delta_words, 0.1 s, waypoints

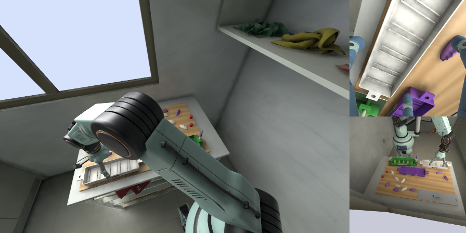R -350 640 238, 1 100 0, -29 1 96, 137, tips 0 -76 147, 66 38 147, -66 38 147. Base. Camera 1552, 0 76 65, 100 0 0

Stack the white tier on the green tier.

R near 1 tipaway 0 open 1t500500500i500500500m500500500 B500501500
